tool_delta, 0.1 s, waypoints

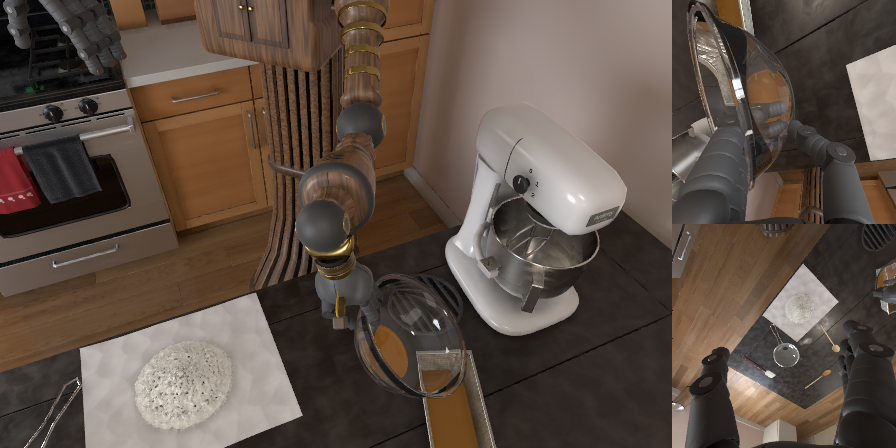R -374 289 646, 0 100 0, 93 0 -38, 126, tips 0 -75 145, 23 74 147, 0 74 147, -23 74 147. L 36 715 490, 24 97 -3, -96 25 12, 0, tips 0 11 144, 23 -8 146, 0 -5 146, -23 -7 145. Camera 961, 0 70 72, 100 0 0

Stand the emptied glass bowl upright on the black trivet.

R501499499500500500500 L479510509526501502500t500477488i500519490m500509496r500520488
